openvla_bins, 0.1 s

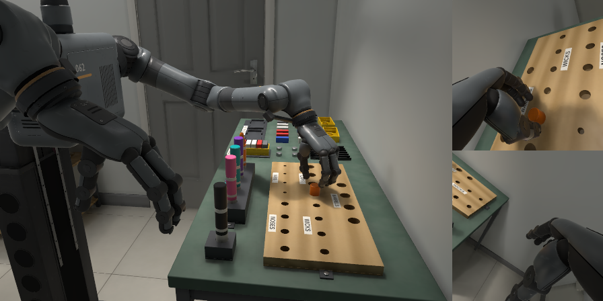R -118 65 411, 3 94 34, 99 3 -17, 96, tips 17 -13 122, 29 106 123, 6 107 125, -18 107 121. L 224 69 861, 2 94 34, -58 -27 77, 40, tips 17 -19 123, 26 -75 124, 6 -75 124, -13 -41 67. Base. Camera 412, -3 -94 -34

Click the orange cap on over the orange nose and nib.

128 128 128 128 128 128 255 128 128 128 128 128 128 128 128 128 128 128 128 128 129 129 128 128 128 103 128 127 128 128 129 128 128 129 128 128 128 128 128 128 128
